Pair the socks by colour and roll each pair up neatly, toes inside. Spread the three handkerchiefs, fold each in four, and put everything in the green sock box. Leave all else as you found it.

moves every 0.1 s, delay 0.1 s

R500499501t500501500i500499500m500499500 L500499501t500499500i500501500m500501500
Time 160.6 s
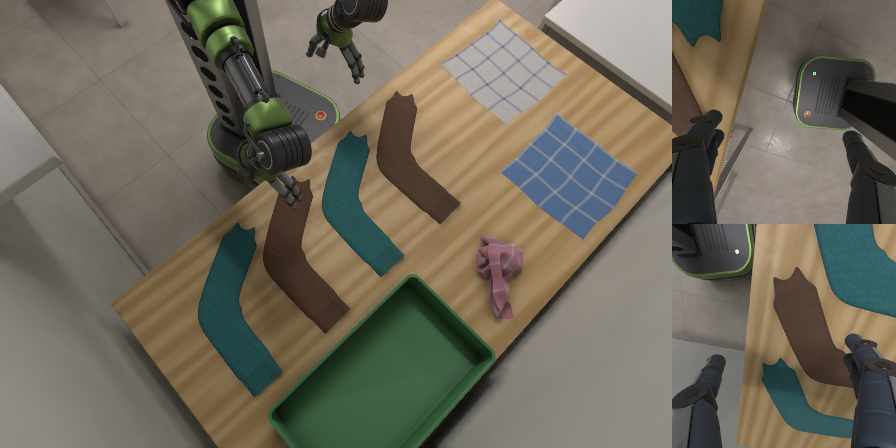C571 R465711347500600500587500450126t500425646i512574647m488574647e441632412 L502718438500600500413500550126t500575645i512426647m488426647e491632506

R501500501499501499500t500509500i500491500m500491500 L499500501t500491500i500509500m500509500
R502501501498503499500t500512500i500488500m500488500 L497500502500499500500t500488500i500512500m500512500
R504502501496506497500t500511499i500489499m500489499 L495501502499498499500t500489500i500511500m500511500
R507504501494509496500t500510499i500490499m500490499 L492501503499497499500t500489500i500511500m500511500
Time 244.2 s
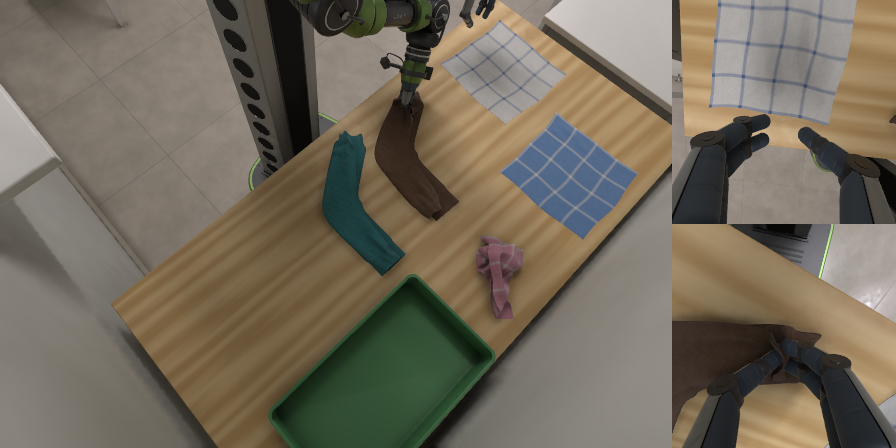C571 R551737425500600500526500597000t500490646i512505647m488505647e498632400 L596712472519598491428508431030t500524645i512477646m488477646e516635476

hold
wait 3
R499499501i500479489
R499499503t500518490i500487492m500486492
R500499505t500500497i500505498m500505498
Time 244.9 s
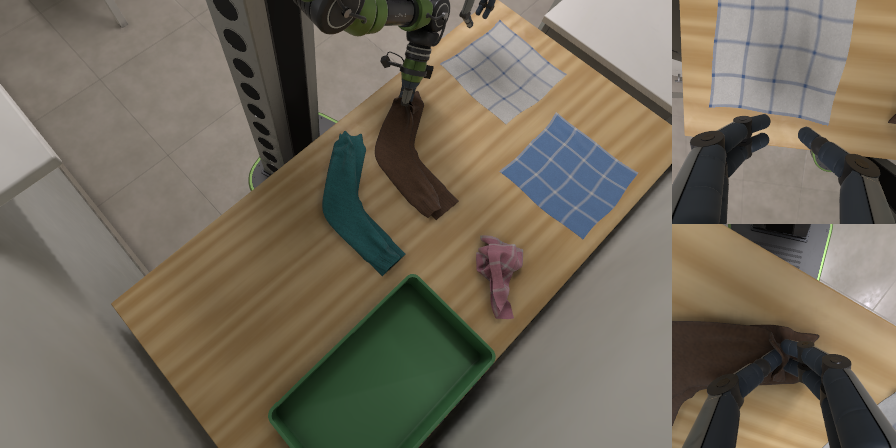C571 R551737425500600500526500597000t500490646i512505647m488505647e498632401 L596712472519598491428508431030t500524645i512477646m488477646e516635476

R500499506t500485500i500518499m500517499
R501499506t500481501i500521500m500520500
R500498506t500483502i500518501m500518501
R500497505499500500500t500493500i500508500m500509500
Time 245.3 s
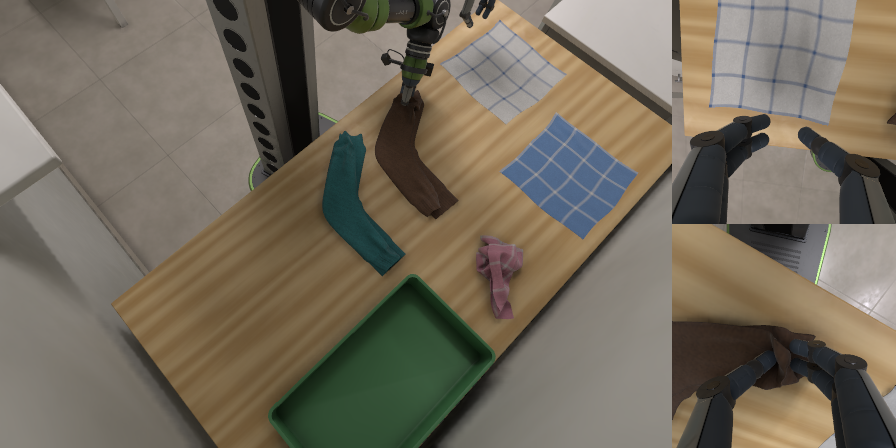C571 R551737427500600500526500597022t500479645i512518646m488517646e499631402 L596712472519598491428508431030t500524645i512477646m488477646e516635476

R500497504t500499500i500502500
R500496503498500501500
R499495502498500501500
R499493502497500501500
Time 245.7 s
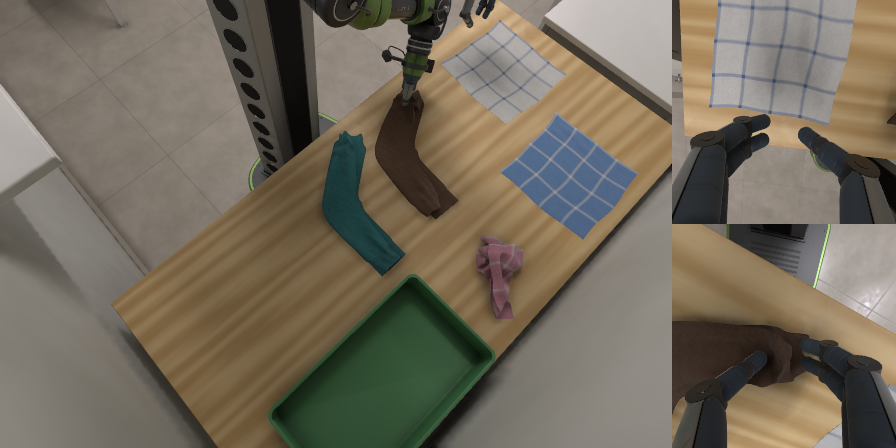C571 R552736429500600499526501597037t500473646i512526646m488526646e501630403 L596712472519598491428508431030t500524645i512477646m488477646e516635476

R499492501497500501500
R500491501497500501500
R499492500
R499493500498500500500
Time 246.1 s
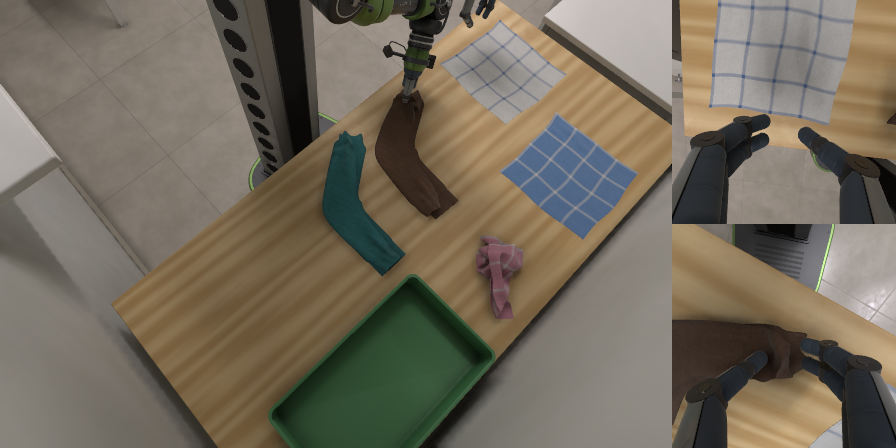C571 R552733429498600495526505597036t500473646i512526646m488526646e501630405 L597712472519598491428507431030t500524645i512477646m488477646e516635476

R499494500
R499496500499500500500
hold
hold
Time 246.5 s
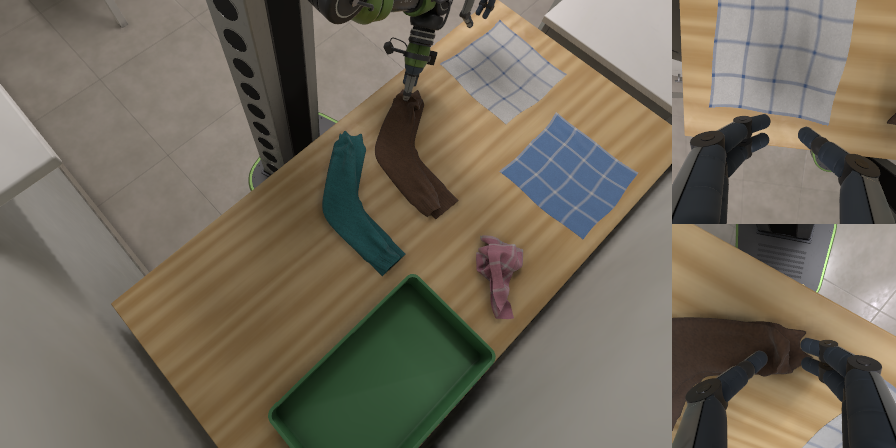C571 R552731430498600494526507596036t500473646i512526646m488526646e501630405 L596712472519598491428507431030t500524645i512477646m488477646e516635476

hold
R499500497
R499501494
R499503490500501500500
R499505489
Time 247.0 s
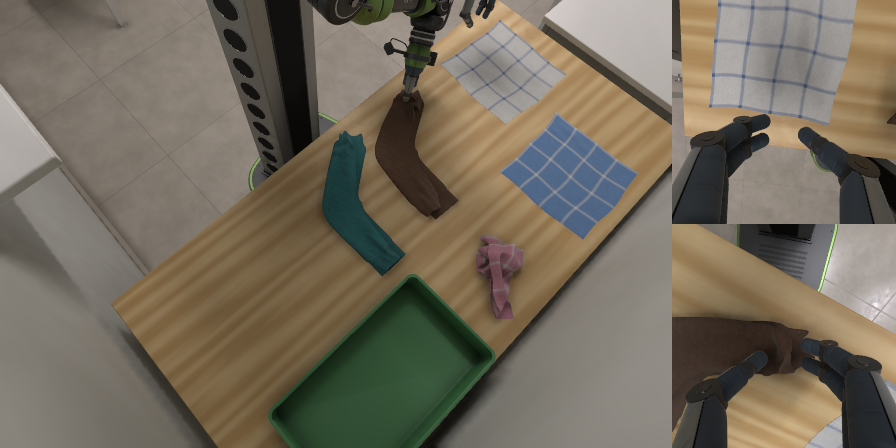C571 R552732428498600493526507596036t500473646i512526646m488526646e501630404 L597712473519598491428507431030t500524645i512477646m488477646e516635476

R499508490
R499509494500501500500
R499511497
R499511499
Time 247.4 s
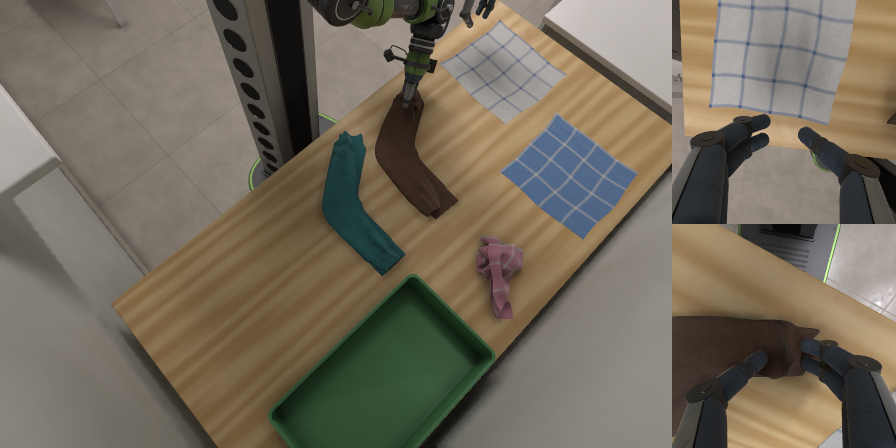C571 R552734425498600493527507596036t500473646i512526646m488526646e501630403 L596712472519598491428508431030t500524645i512477646m488477646e516635476

R499510500
R499508499
R499505500500500499500
hold
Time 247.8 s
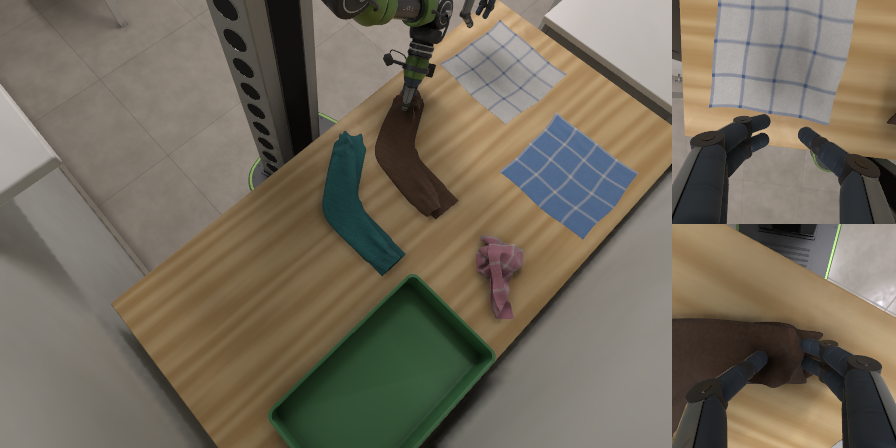C571 R552738425498600493527507596036t500473646i512526646m488526646e505628406 L597712473519598491428507431030t500524645i512477646m488477646e516635476

hold
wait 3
R499500499
R499501499
R499502499
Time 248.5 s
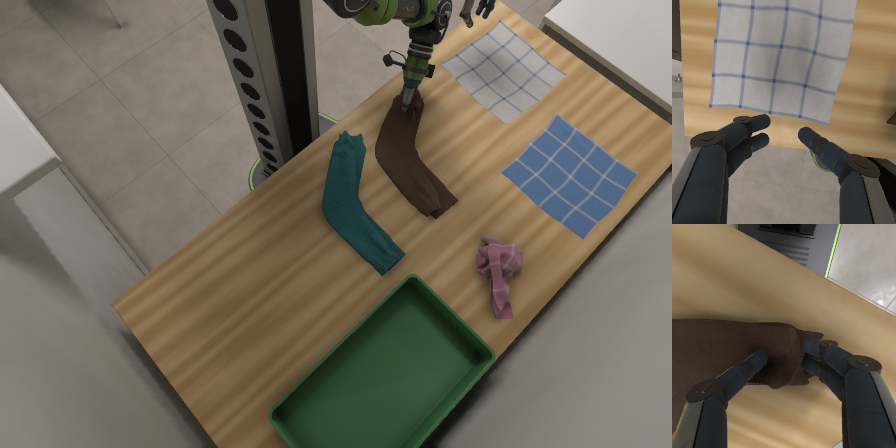C571 R552738425498600493527507596036t500473646i512526646m488526646e505628406 L597712472519598491428507431030t500524645i512477646m488477646e516635476

R499503499
R498503499
R498502499m500500501
hold
Ri500501501m500501501
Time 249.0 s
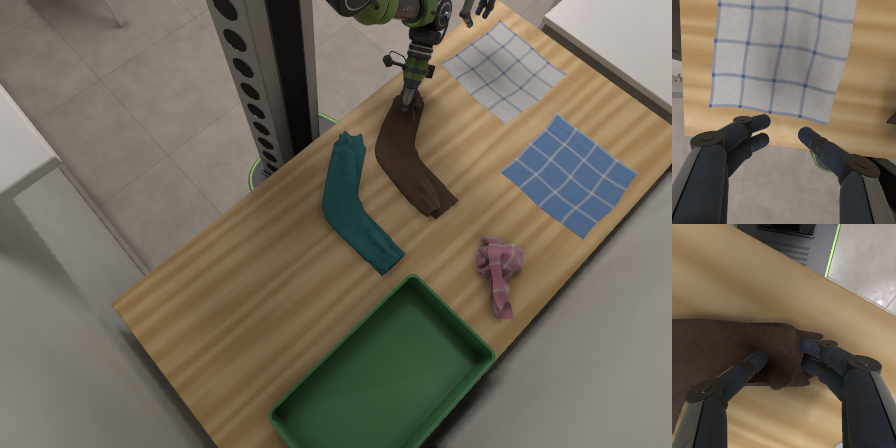C571 R552739426498600494527507596035t500473646i512525646m488525646e506628407 L596712473519598491428508431030t500524645i512477646m488477646e516635476

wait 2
Ri500501501m500502501
hold
Ri500502502
hold
Rt500501499i500501501
Rt500505500i500495501m500496501
Ri500495500m500496500
Rt500504500i500495500m500495500
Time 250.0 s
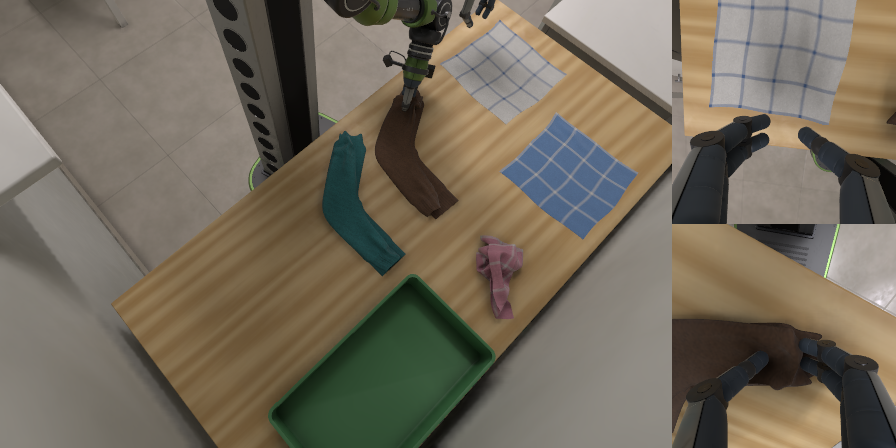C571 R552739426498600494527506596031t500475645i512523647m488524647e505628406 L596712473519598491428508431030t500524645i512477646m488477646e516635476

Rt500505500i500495500m500495500
Rt500505500i500495500m500495500
Rt500505500i500495500m500496500
Rt500505500i500496500m500496500
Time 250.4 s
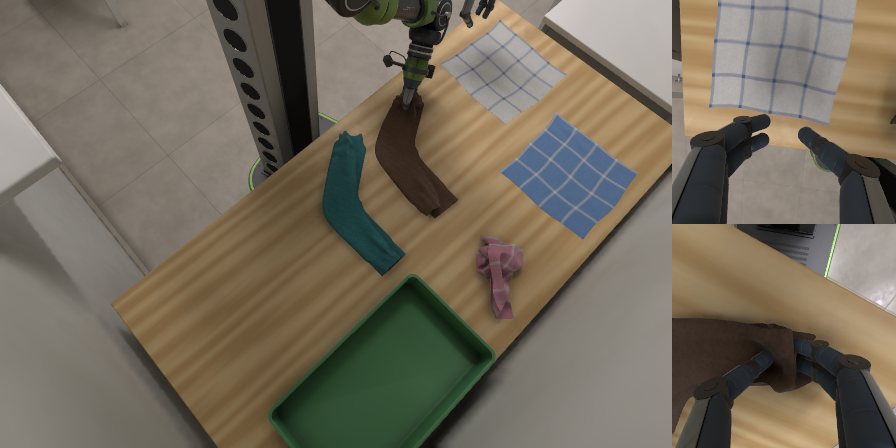C571 R552739426498600494527507596020t500480646i512517646m488518646e505628406 L596712473519598491428507431030t500524645i512477646m488477646e516635476

Rt500505500i500496501m500496501
Rt500505500i500496501m500496501
R498502499t500506500i500496500m500496500
Rt500506500i500495500m500495500
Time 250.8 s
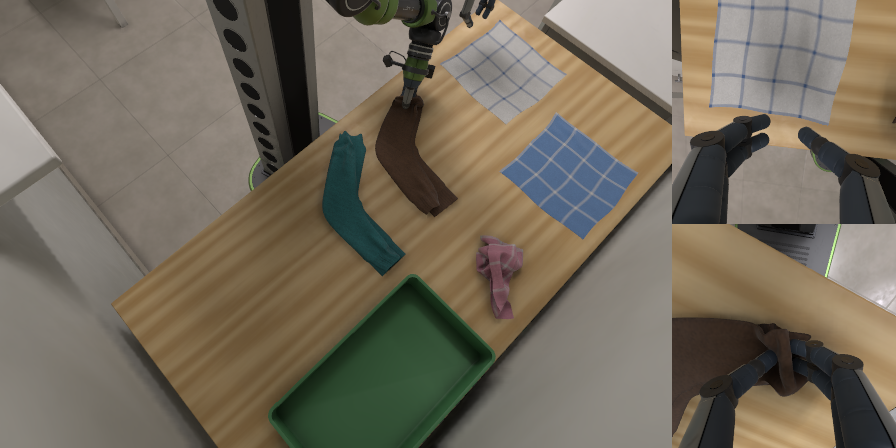C571 R552739426498600493527507596011t500485646i512512647m488514647e506628407 L596712472519598491428508431030t500524645i512477646m488477646e516635476

Rt500506500i500495500m500495500
Rt500501500i500495500m500495500
Ri500494500m500494500
Ri500494499
Ri500494499m500494499
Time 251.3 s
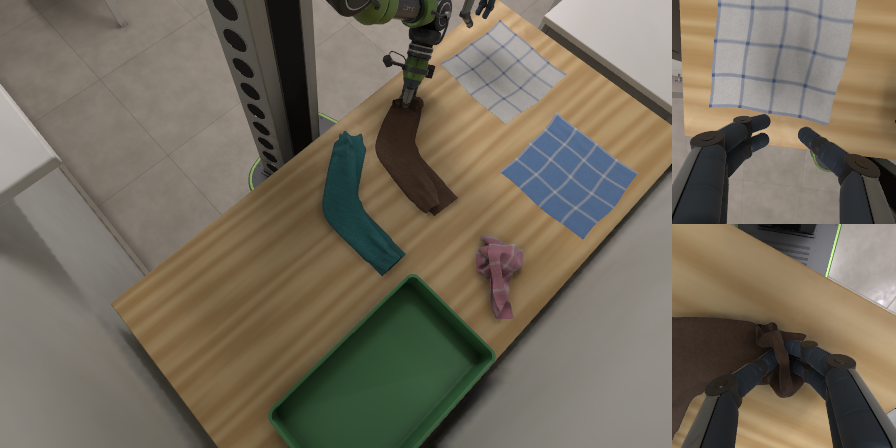C571 R552739426498600493527507596003t500487646i512507647m488508647e506628407 L596712472519598491428508431030t500524645i512477646m488477646e516635476

Ri500494499m500493499
Rt500501499
Rt500507497i500495498m500495498
Rt500517493i500488494m500489494
R498502498t500526487i500481490m500482490
Rt500527485i500480488m500481489
Ri500480489
R498502499t500526486
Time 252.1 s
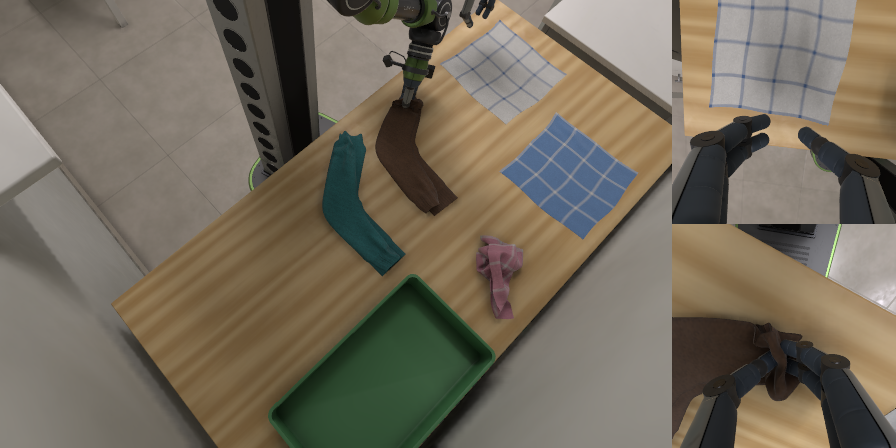C571 R552739425498600493527507596000t500488645i512504647m488504646e506628407 L596712472519598491428508431030t500524645i512477646m488477646e516635476

hold
hold
R498503499
hold
hold
R498502499
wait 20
R498502499503500499500
R498500499506500499500
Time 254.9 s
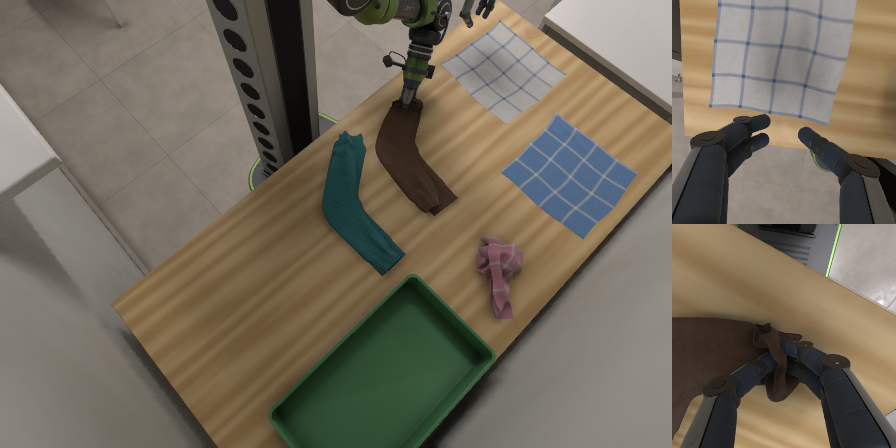C571 R552739425498600493527507596000t500487645i512504647m488504646e505628406 L596712473519598491428507431030t500524645i512477646m488477646e516635476

R498497498510500498500
R498495498513500497500
R498493497516500496500
R498491497517500495500
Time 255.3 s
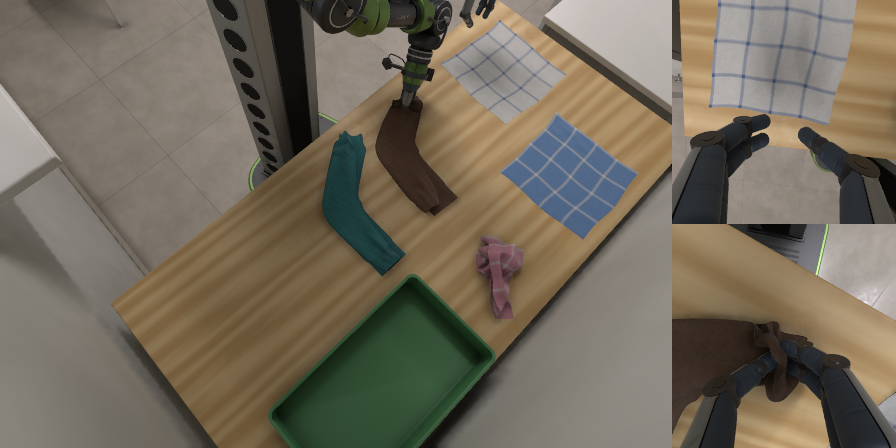C571 R552738425501600507527493596000t500488645i512504647m488505646e497633398 L597712472519598491428507431030t500524645i512477646m488477646e516635476

R497490496518500495500
R497490496518500495500
R497491496518500495500
R498492497518500494500
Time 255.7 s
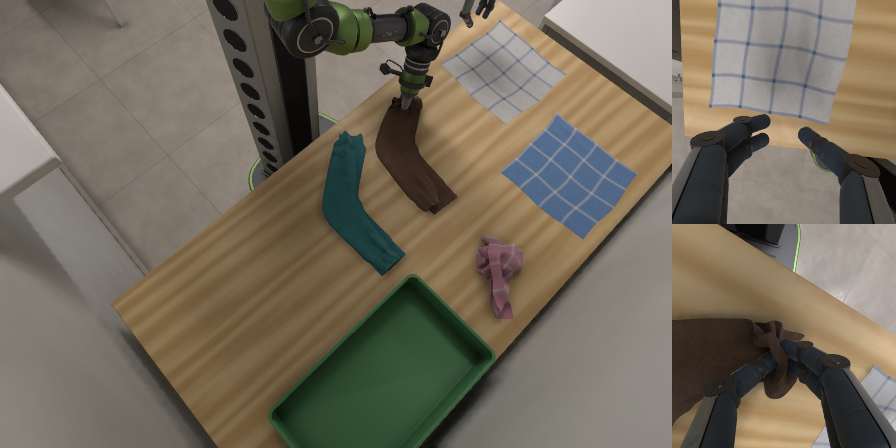C571 R551735424506597525526474593000t500488645i512504647m488505646e488635391 L596712472519598491428508431030t500524645i512477646m488477646e516635476

R498492497518500494500
R498492496518500495500
R498492496517500495500
R498493495517500495500
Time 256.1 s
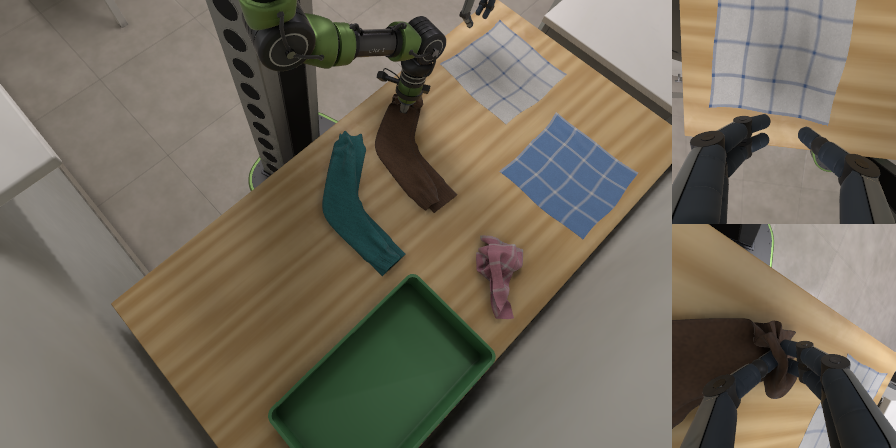C571 R551732424512589545524454585000t500488645i512504647m488505646e478636385 L596712472519598491428508431030t500524645i512477646m488477646e516635476

R497494495518500495500
R497494494518500495500
R497494494518501495500
R498494494518501495500
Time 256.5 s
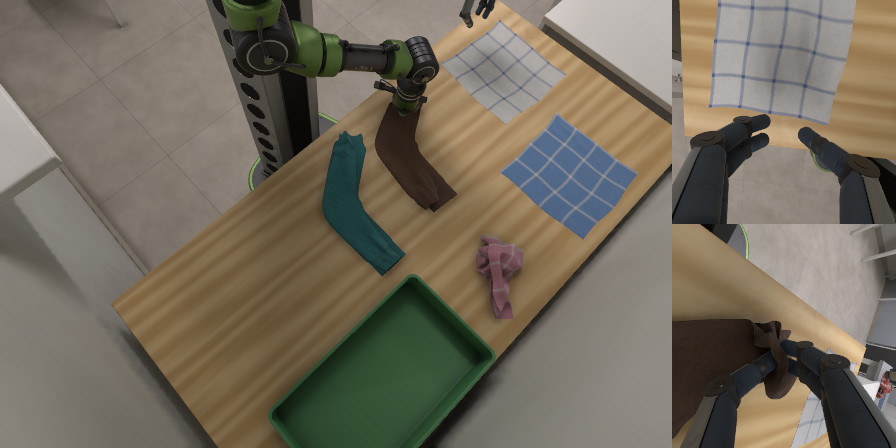C571 R551729422517575564521434572000t500488645i512504647m488505647e470636382 L596712472519598491428508431030t500524645i512477646m488477646e516635476

R497495493518501495500
R497495493517500494500
R498495493516500494500
R498496493515500495500
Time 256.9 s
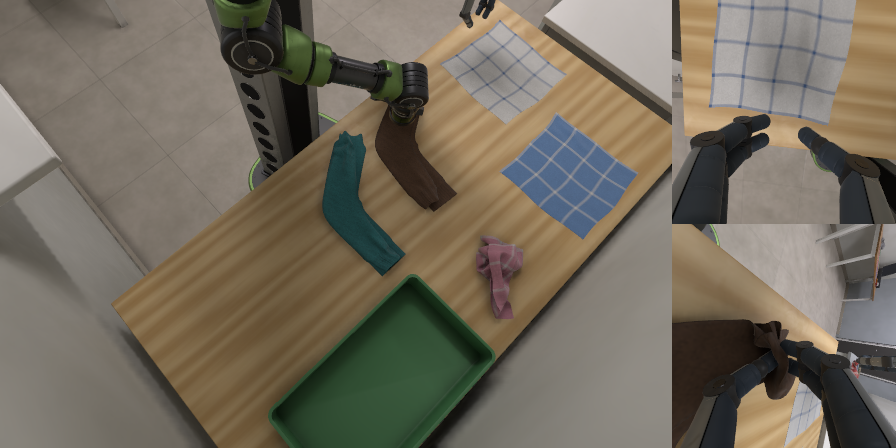C571 R550727420522559578516419557000t500488645i512504647m488505647e467636383 L596712472519598491428508431030t500524645i512477646m488477646e516635476

R498497494513500496500
R498498495510500497500
R498498498506500499500
R499499499
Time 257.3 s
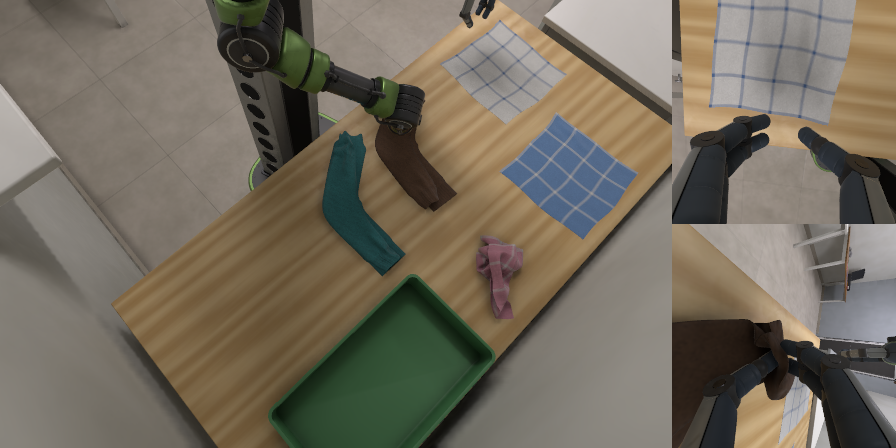C571 R550726419524548584513412546000t500489645i512504647m488505647e467636384 L596712472519598491428508431030t500524645i512477646m488477646e516635476

R499499500501500500500
R499500500
hold
hold
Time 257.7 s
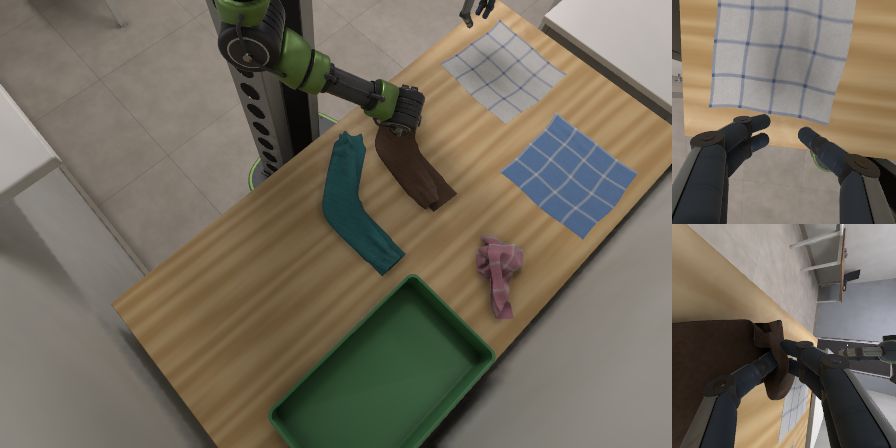C571 R550726419524547585513412545000t500489645i512504647m488505647e467636384 L596712472519598491428508431030t500524645i512477646m488477646e516635476

hold
R499498498
R498497496
R497496492
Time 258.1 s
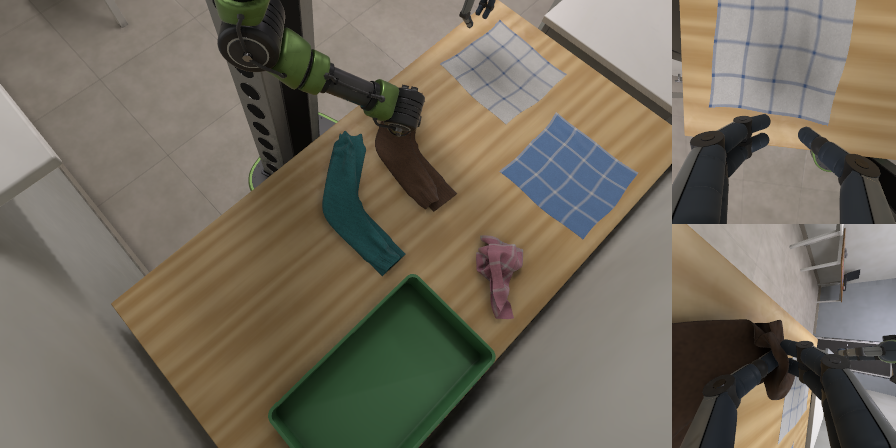C571 R550726418524547585513412545000t500489645i512504647m488505647e467636384 L596712472519598491428508431030t500524645i512477646m488477646e516635476

R496495490
R496495488
R496495487
R495497486499500500500
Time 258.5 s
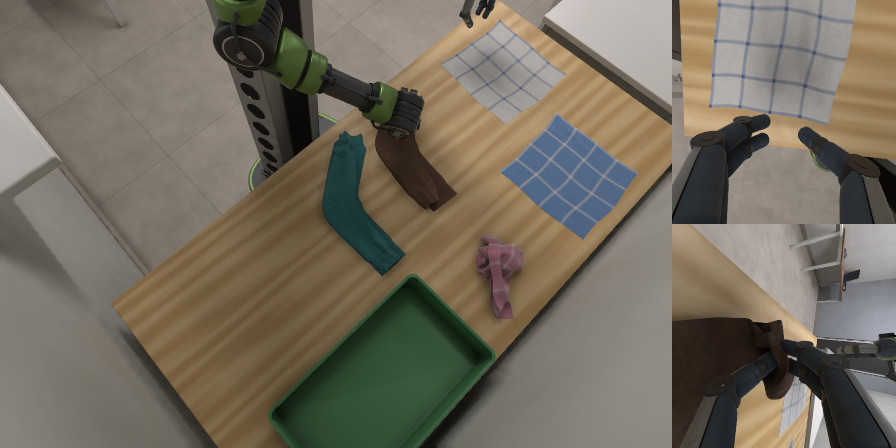C571 R549724415524547585513412545000t500489645i512504647m488505647e466636384 L596712472519598491428508431030t500524645i512477646m488477646e516635476

R495499485
R495500485498500500500
R496501485
R496502486498500500500
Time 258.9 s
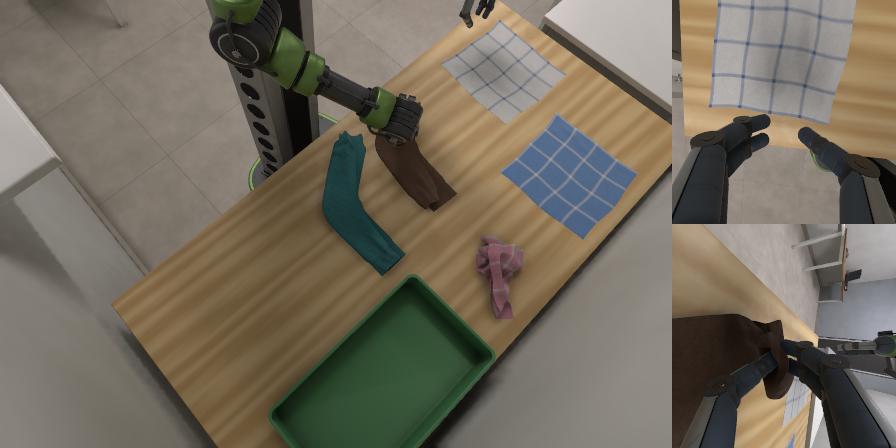C571 R547724410524548584513412546000t500489645i512504647m488505647e465636385 L596712472519598491428508431030t500524645i512477646m488477646e516635476

R496503487
R496503489498500500500
R497502492
R498501495
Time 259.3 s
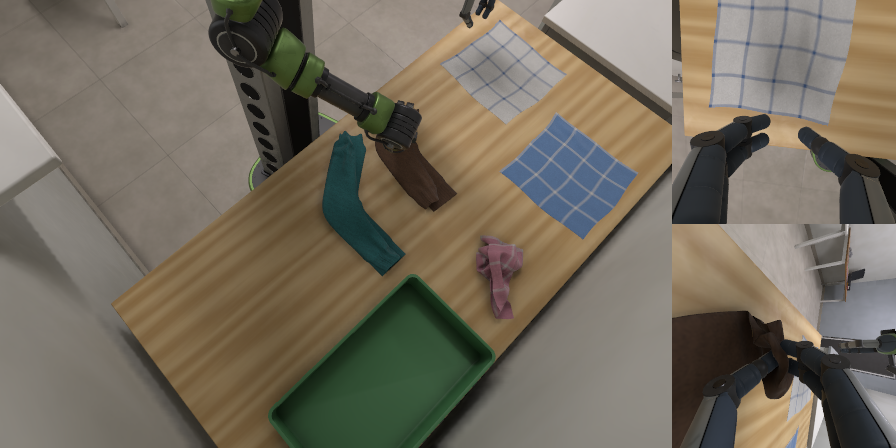C571 R546725405524550583513413548000t500489645i512504647m488505647e465636386 L596712472519598491428508431030t500524645i512477646m488477646e516635476

hold
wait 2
R500500503
R501500506499500501500
R502500510498500501500
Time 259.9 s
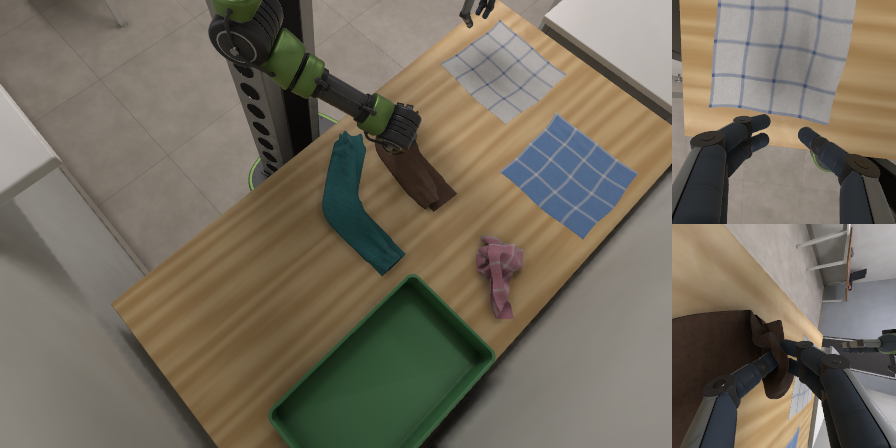C571 R546725405524550583513413548000t500489645i512504647m488505647e465636386 L596712472519598491428508431030t500524645i512477646m488477646e516635476

R503499513
R503499515497500501500
R503500516497500501500
R503501516497500501500
